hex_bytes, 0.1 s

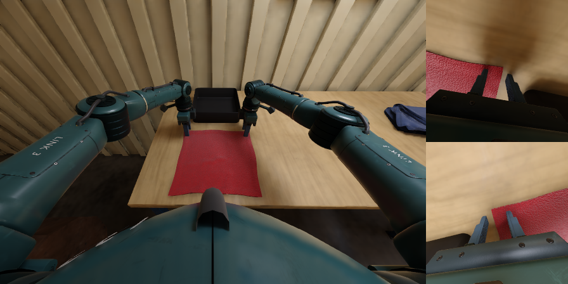R 157 477 501, -1 100 -5, -3 -5 -100, 40. L -122 477 504, 0 100 -6, 3 6 100, 40. Base. Head 0 48. Camera 1291, 0 74 67, 100 0 0

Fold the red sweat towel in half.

7FC80081A800800800A207FF80381A800800800A3C800800800800800
